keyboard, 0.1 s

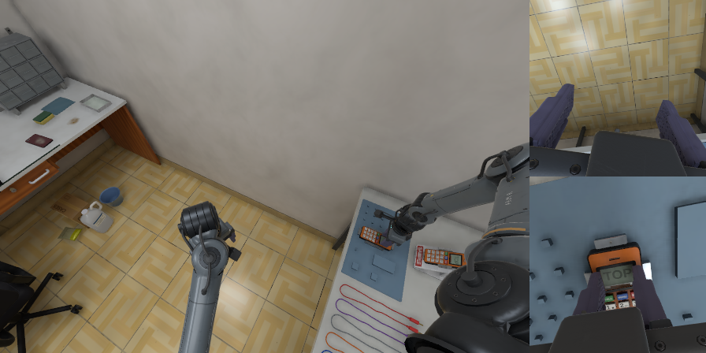R 504 896 313, 0 100 0, -47 0 -88, 33. L -141 657 201, 0 100 0, 74 0 68, 94. Base. Camera 1731, 0 82 58, 100 0 0

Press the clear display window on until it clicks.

R> a1 f1
